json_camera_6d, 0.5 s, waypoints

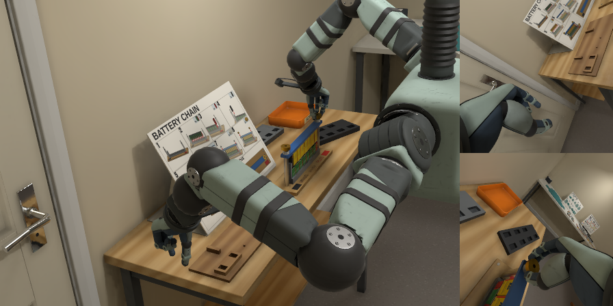R 268 -119 1784, 6 90 44, 61 -38 69, 19, tips 9 24 104, 21 53 105, 6 59 105, -9 36 47. L -97 192 1071, 7 90 43, 64 29 -71, 16, tips 13 -19 105, 13 -60 105, 5 -36 62, -9 -34 55. Base. Camera 1623, -7 -90 -43
{"right": {"position": [0.268, -0.119, 1.784], "rotation": [-0.786, -0.229, 0.574, 0.615, -0.381, 0.690], "gripper": 0.019, "thumb": [0.009, 0.024, 0.104], "index": [0.021, 0.053, 0.105], "middle": [0.006, 0.059, 0.105], "ring": [-0.009, 0.036, 0.047]}, "left": {"position": [-0.097, 0.192, 1.071], "rotation": [0.763, -0.326, 0.557, 0.642, 0.287, -0.711], "gripper": 0.016, "thumb": [0.013, -0.019, 0.105], "index": [0.013, -0.060, 0.105], "middle": [0.005, -0.036, 0.062], "ring": [-0.009, -0.034, 0.055]}, "base": [0.000, 0.000, 0.000]}

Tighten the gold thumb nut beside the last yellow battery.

{"right": {"position": [0.271, -0.120, 1.781], "rotation": [-0.650, -0.292, 0.702, 0.757, -0.330, 0.564], "gripper": 0.004, "thumb": [0.018, 0.037, 0.100], "index": [0.019, 0.048, 0.103], "middle": [0.005, 0.048, 0.101], "ring": [-0.009, 0.036, 0.047]}, "left": {"position": [-0.096, 0.192, 1.070], "rotation": [0.763, -0.327, 0.557, 0.642, 0.288, -0.711], "gripper": 0.017, "thumb": [0.013, -0.019, 0.105], "index": [0.013, -0.059, 0.105], "middle": [0.005, -0.036, 0.063], "ring": [-0.009, -0.034, 0.054]}, "base": [0.000, 0.000, 0.000]}
